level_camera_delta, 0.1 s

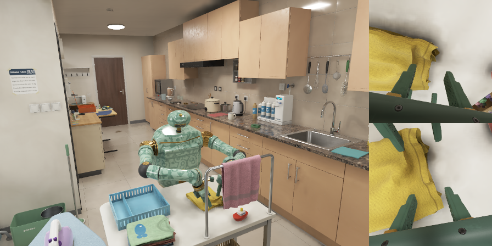R 109 776 1256, 36 92 18, 45 0 -89, 50. L 197 764 1299, -29 94 -18, 45 -4 -89, 50. Base. Camera 824, -1 22 97, 100 3 0

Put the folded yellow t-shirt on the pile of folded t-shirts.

R489490511496499500500 L495491514500498497500 B500500500
